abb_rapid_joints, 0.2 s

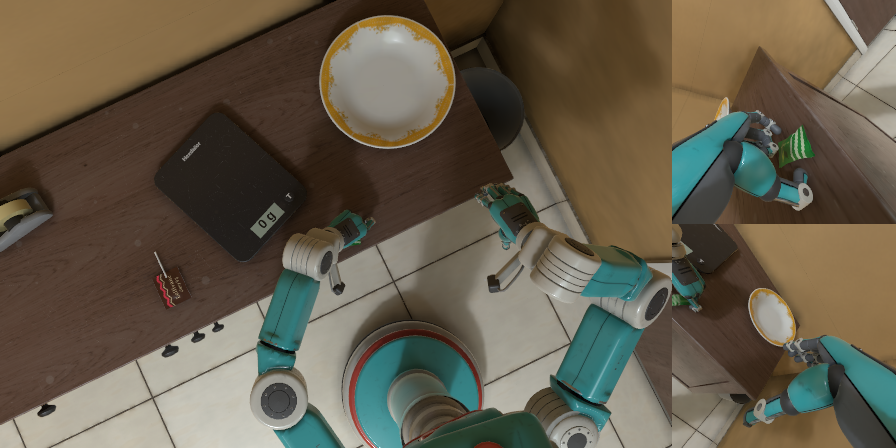R joints 121 49 -59 97 -99 109 -136, 375 -179 208, 0 0 -100, 100 0 0, 63, tips 10 -8 81, 14 69 82, 3 70 83, -8 70 80, -19 69 68. L joints 104 19 -94 63 116 -58 -48, 454 -4 6, 10 2 -100, -11 99 0, 28, tips 10 -5 72, 10 -57 73, 4 -29 49, -7 -27 43, -14 -26 39. Torso joints 187. Camera 406 45 1045, 7 -3 -100, -43 -90 0
T_ROB_R: MoveAbsJ [121.4,49.4,-59.3,97.5,-98.5,109.2,-136.1], vmax, fine, tool0;
T_ROB_R: g_MoveTo 63.4;
T_ROB_R: Set_thumb [9.8,-7.6,81.3];
T_ROB_R: Set_index [13.9,69.4,82.1];
T_ROB_R: Set_middle [2.6,69.8,82.7];
T_ROB_R: Set_ring [-8.3,70.1,80.3];
T_ROB_R: Set_little [-18.6,68.6,67.6];
T_ROB_L: MoveAbsJ [103.9,18.9,-93.6,63.5,115.8,-58.3,-47.6], vmax, fine, tool0;
T_ROB_L: g_MoveTo 27.6;
T_ROB_L: Set_thumb [10.0,-5.3,71.9];
T_ROB_L: Set_index [9.8,-56.6,72.8];
T_ROB_L: Set_middle [4.1,-29.0,49.3];
T_ROB_L: Set_ring [-6.9,-26.5,43.2];
T_ROB_L: Set_little [-13.7,-25.9,39.3];
Set_torso [187.1];

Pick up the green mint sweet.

T_ROB_R: MoveAbsJ [121.3,49.4,-59.3,97.5,-98.6,109.2,-136.1], vmax, fine, tool0;
T_ROB_L: MoveAbsJ [102.8,18.8,-94.1,63.3,115.6,-57.2,-48.2], vmax, fine, tool0;
T_ROB_L: g_MoveTo 27.5;
T_ROB_L: Set_thumb [9.9,-5.3,71.8];
T_ROB_L: Set_index [10.4,-56.4,72.4];
T_ROB_L: Set_middle [4.1,-29.0,48.7];
T_ROB_L: Set_ring [-7.0,-26.5,43.7];
T_ROB_L: Set_little [-14.0,-26.2,39.4];
